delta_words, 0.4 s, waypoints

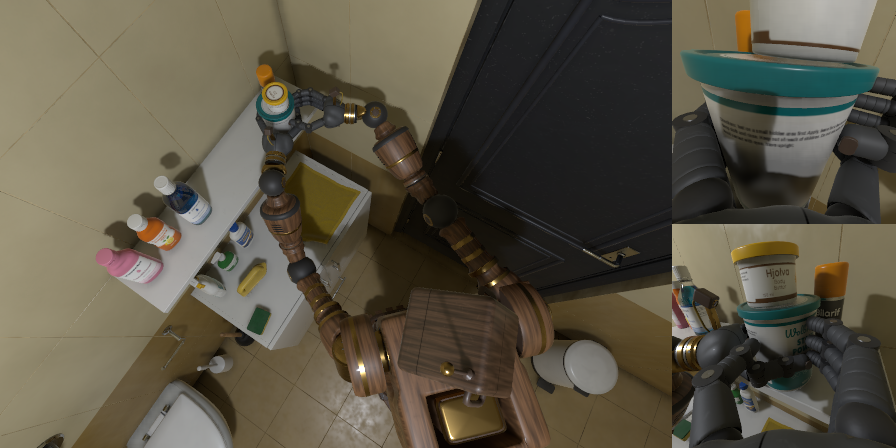R -161 879 631, -100 -4 6, 6 3 100, 53, tips 0 -38 145, 23 33 147, 0 33 147, -23 34 147. L -206 904 648, 8 -3 100, 100 -1 -8, 80, tips 0 45 145, 23 -55 147, 0 -53 147, -23 -52 147. Camera 2275, -5 95 30, 100 5 0

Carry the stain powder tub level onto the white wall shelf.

R right 0 tipaway 0 close 2t500501500i500499500m500499500r500499500 L right 2 near 1 tipaway 0 close 14t500497500i500502500m500502500r500502500
